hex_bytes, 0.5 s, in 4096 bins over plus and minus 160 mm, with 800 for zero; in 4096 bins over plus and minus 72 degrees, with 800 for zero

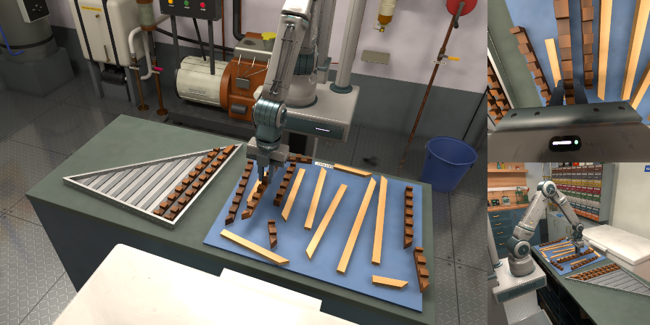R 69 717 807, 0 100 0, 92 0 -39, 18. Base. Camera 791, 0 63 77, 100 0 0

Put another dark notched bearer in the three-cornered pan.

78D62B7A3822804B06FFF800800800
